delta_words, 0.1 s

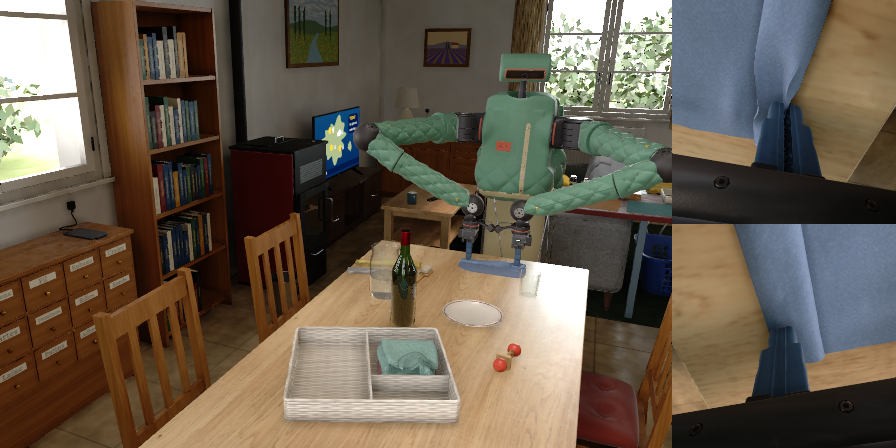R 531 791 2107, -1 100 -3, -38 -3 -92, 0. L 704 792 2038, -1 100 -3, 38 3 93, 3. Base. Camera 811, 0 30 95, 100 0 0

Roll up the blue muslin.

R right 1 up 6 away 1 tipaway 0 open 13 L up 5 near 1 tipaway 1 close 3
